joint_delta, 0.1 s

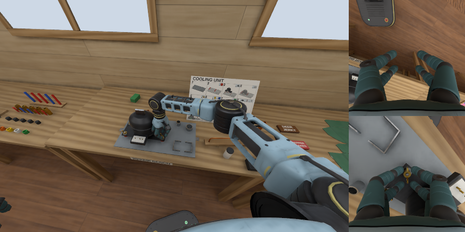R joints 76 14 -91 60 87 -84 -60, 531 -65 66, -12 2 -99, -28 96 5, 13, tips 19 -14 131, 19 16 131, -19 15 131, -19 -14 131. L joints 72 118 -62 137 105 -92 -69, 268 409 251, 0 0 -100, 0 100 0, 40, tips 18 28 131, 19 -28 131, -19 -28 131, -19 28 131. Torso joints 772. Base. Camera 131 -21 623, 67 -20 -72, -28 -96 0

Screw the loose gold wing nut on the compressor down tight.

R493609516665453592623533t500482500i500515500m500517500r500483500 L500500501501500500501501t500500500i500500500m500500500r500500500 B500500500
